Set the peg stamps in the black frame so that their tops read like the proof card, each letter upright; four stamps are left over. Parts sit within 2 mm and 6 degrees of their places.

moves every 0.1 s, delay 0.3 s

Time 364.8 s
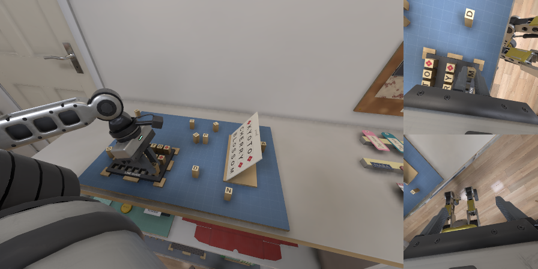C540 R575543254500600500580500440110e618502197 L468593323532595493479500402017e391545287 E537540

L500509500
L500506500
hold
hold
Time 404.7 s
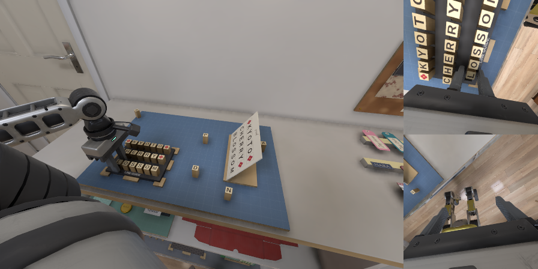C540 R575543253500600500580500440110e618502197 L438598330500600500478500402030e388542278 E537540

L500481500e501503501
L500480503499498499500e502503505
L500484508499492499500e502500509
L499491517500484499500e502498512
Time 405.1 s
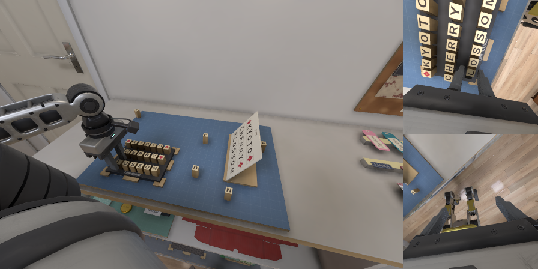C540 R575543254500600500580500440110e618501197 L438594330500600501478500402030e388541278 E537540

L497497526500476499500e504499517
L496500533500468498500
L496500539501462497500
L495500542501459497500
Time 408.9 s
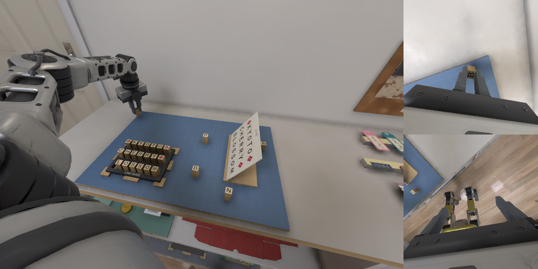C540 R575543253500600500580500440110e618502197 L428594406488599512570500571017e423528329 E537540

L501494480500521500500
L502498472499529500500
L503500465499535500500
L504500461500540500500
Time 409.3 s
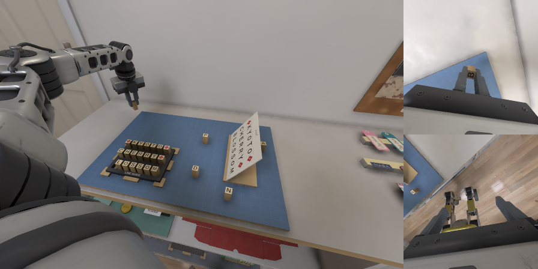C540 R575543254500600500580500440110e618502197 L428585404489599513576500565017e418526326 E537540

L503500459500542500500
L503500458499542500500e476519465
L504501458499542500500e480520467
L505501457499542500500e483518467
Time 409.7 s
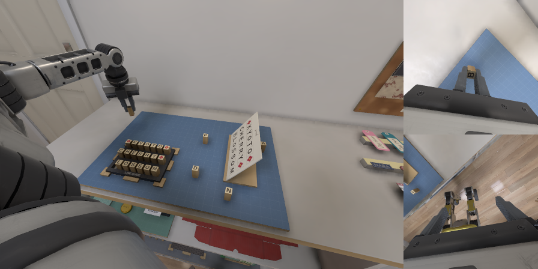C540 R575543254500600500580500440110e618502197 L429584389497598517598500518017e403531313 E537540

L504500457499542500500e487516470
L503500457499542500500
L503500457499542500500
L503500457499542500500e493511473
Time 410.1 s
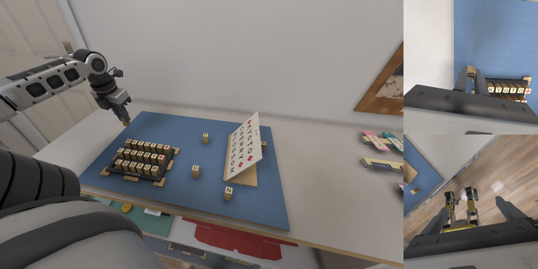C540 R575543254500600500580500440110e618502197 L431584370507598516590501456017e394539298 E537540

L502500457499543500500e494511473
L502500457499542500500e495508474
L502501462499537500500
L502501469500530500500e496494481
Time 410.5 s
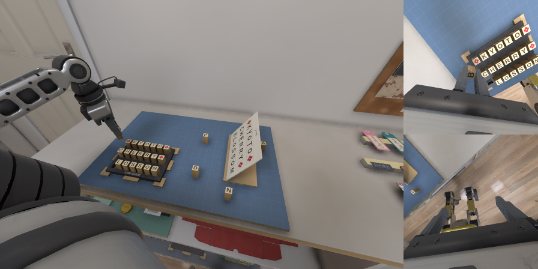C540 R575543254500600500580500440110e618502197 L432584354514599509552501415017e390544285 E537540

L501505478500522500500e496493484
L500510486499514500500
L500517494
L500520499500501500500
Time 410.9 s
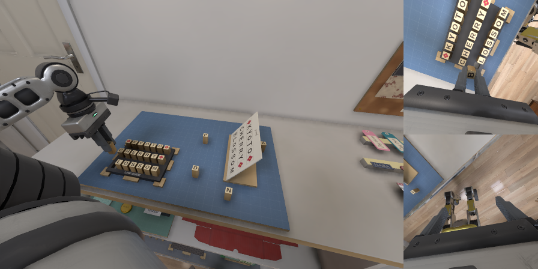C540 R575543254500600500580500440110e618502197 L433584335517599499491501400017e388545274 E537540

L500515500
L500508500
L500504500
hold
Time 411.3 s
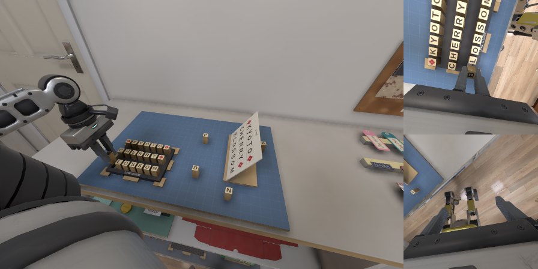C540 R575543253500600500580500440110e618502197 L433591331516599496478500402017e387545271 E537540

hold
hold
L500501500
L500502500
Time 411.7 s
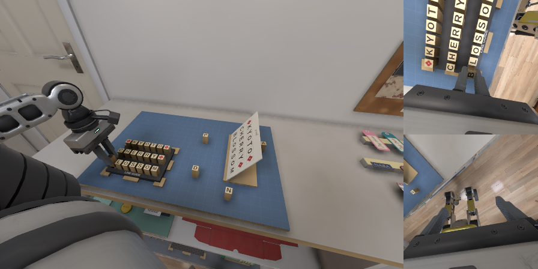C540 R575543254500600500580500440110e618502197 L433593331516599496479500402017e387544271 E537540

L500505500
L499508500
L500510500
L500510500e501505499
L500506500e501504500
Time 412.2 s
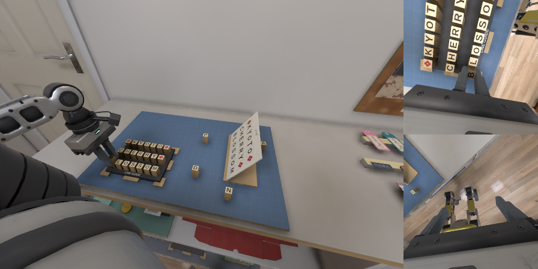C540 R575543254500600500580500440110e618502197 L433595331516599496479500402017e387544271 E537540

hold
hold
hold
L500501500500501500513
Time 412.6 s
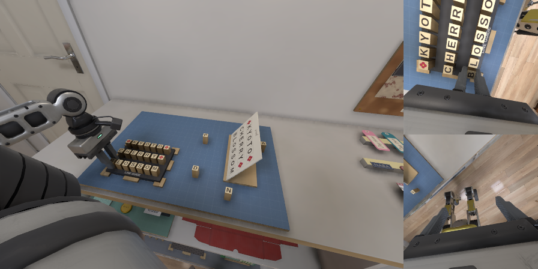C540 R575543254500600500580500440110e618502197 L433598331516599497479500402017e387546271 E537540

hold
L500501500500500500500
hold
L500497500
L500492500
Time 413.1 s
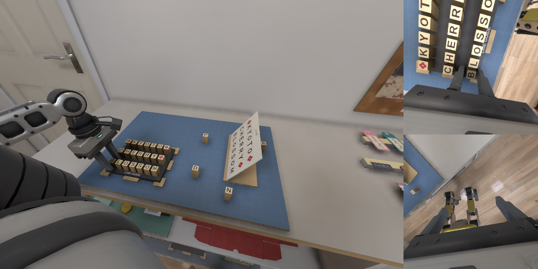C540 R575543253500600500580500440110e618502197 L433598331516599496478500402030e388545271 E537540

L500486500
L500480500
L501477501
L503477503500500502500e501500510
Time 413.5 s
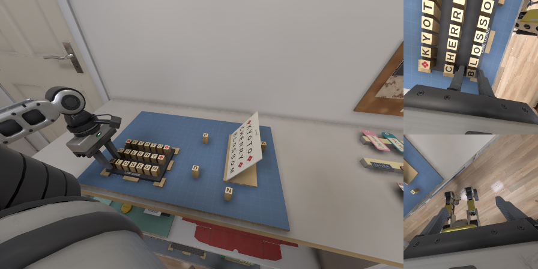C540 R575543254500600500580500440110e618502197 L433595331516599497478500402030e387545271 E537540

L506476505501500504540e501496515
L508473508502500506540e501484521
L511469511501500508540e502475529
L514464513501500508540e505475534
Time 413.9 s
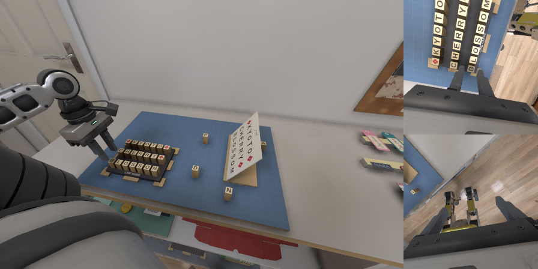C540 R575543254500600500580500440110e618502197 L433587332515599497478500402030e387544273 E537540

L514464513501500506500e508478533
Re500500501 L513468511501500504500e508481526
L510479508501500502500e507488520
L507492505500500501500e504496512
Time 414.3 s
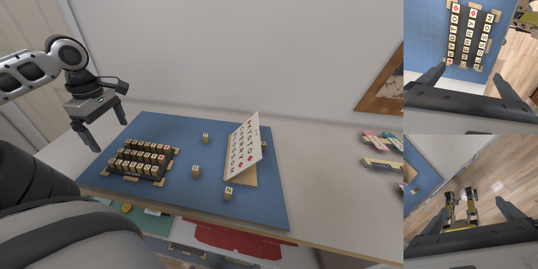C540 R575543253500600500580500440110e618502197 L439571337503600499478500402110e389535285 E537540

L503499503e502499505
L501501501e501500501
Le501500500
hold
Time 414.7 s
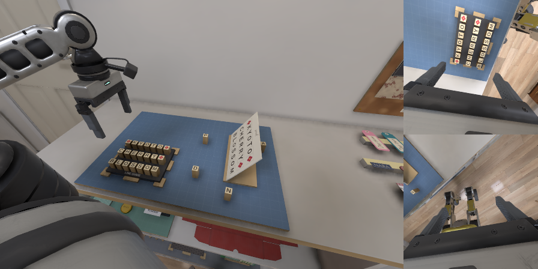C540 R575543254500600500580500440110e618502197 L443564340500600500478500402110e392530294 E537540

hold
hold
hold
hold
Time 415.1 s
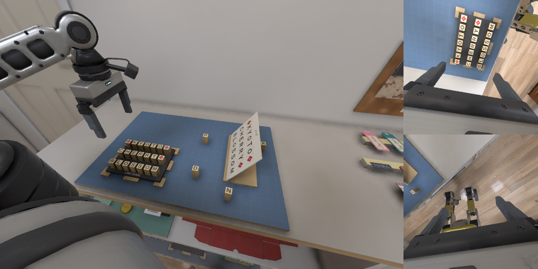C540 R575543253500600500580500440110e618502197 L443564340500600500478500402110e392530294 E537540

hold
hold
hold
hold
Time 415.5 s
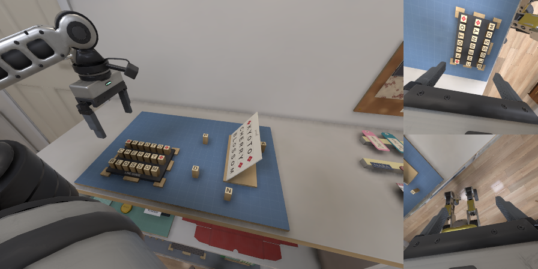C540 R575543254500600500580500440110e618502197 L443564340500600500478500402110e392530294 E537540

done
